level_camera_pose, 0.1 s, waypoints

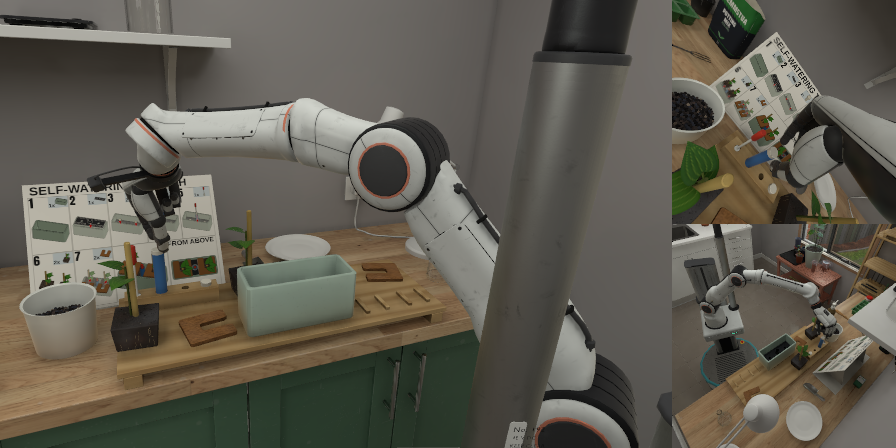R -357 379 876, 8 98 20, -63 -11 77, 20, tips 21 38 176, 22 95 177, 9 62 105, -14 57 93, -30 56 84. Base. Camera 579, 2 35 94, 100 -5 0
R411595469508598520437489577020t500500500i500500500m500500500r500500500l500500500 B500500500

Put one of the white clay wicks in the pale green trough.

R410599469508598520437489577022t500499500i500502500
